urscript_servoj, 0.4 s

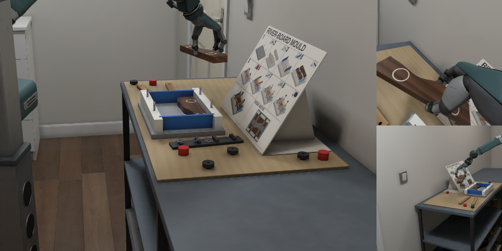R joints 58 37 80 25 10, 445 -567 1055, 10 4 -99, 41 -91 1, 50, tips 15 12 124, 21 75 126, 4 80 125. Torso joints 655. Base. Camera -1266 -566 1405, 94 3 -34, 4 -100 2
servoj([1.0050, 0.6420, 1.4009, 0.4393, 0.1818])
rq_move(122)
set_thumb([0.015, 0.012, 0.124])
set_index([0.021, 0.075, 0.126])
set_middle([0.004, 0.080, 0.125])
set_torso([0.655])
set_base([0.000, 0.000, 0.0000])

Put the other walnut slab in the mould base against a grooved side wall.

servoj([1.1112, 0.4699, 1.7760, 0.2414, 0.1886])
rq_move(161)
set_thumb([0.016, 0.026, 0.123])
set_index([0.020, 0.065, 0.124])
set_middle([0.004, 0.076, 0.125])
set_base([0.000, 0.000, -0.0003])
